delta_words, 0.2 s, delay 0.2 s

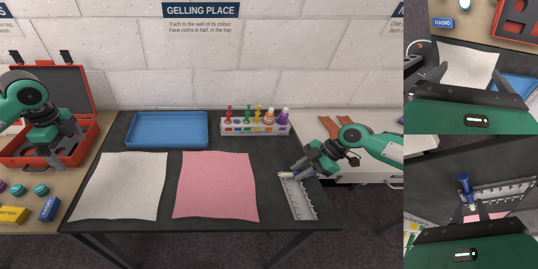R 338 548 370, -50 87 -1, 1 0 -100, 30. L -393 420 359, 0 100 0, -1 0 100, 110. Base. Head 0 44. Camera 1386, 0 70 72, 100 0 0

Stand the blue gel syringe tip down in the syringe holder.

R left 6 down 11 tipaway 0 L right 0 tipaway 0 E500500
